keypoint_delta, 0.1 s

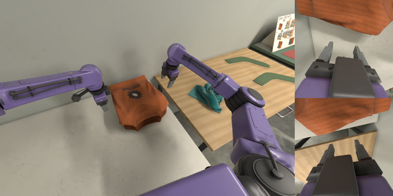R 118 486 546, -8 98 16, -43 -18 88, 67. L -225 484 374, -8 98 16, 43 18 -88, 67. Base. Head -17 50. Camera 648, 0 76 64, 100 0 0

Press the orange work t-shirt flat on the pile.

R507520490503496493508508482 L508520487501497495507507484 B500500500
